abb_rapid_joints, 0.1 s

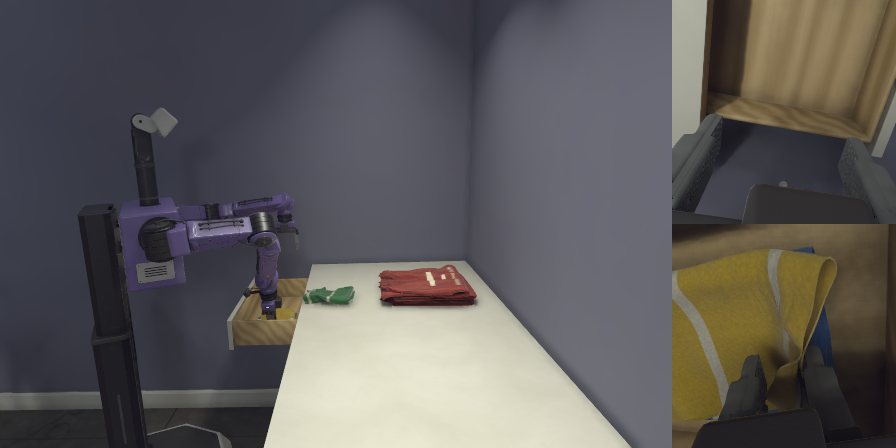R joints 95 7 44 93 -85 -36 122, 443 13 718, 10 22 -97, -40 -89 -24, 31. L joints 76 45 110 70 -58 -119 -50, 602 310 932, -3 -8 -100, -91 41 0, 89. Torso joints 737. Base. Camera 59 -1595 1456, 38 90 -21, 92 -39 -3
T_ROB_R: MoveAbsJ [95.2,7.2,43.8,93.5,-84.8,-36.4,122.4], vmax, fine, tool0;
T_ROB_R: g_MoveTo 30.7;
T_ROB_L: MoveAbsJ [76.3,44.7,110.2,70.3,-57.5,-118.9,-50.4], vmax, fine, tool0;
T_ROB_L: g_MoveTo 88.8;
Set_torso [737.1];
Set_base [0.0,0.0,0.0];

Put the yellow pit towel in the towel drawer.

T_ROB_R: MoveAbsJ [96.7,8.0,43.7,95.3,-84.8,-36.5,122.9], vmax, fine, tool0;
T_ROB_R: g_MoveTo 35.9;
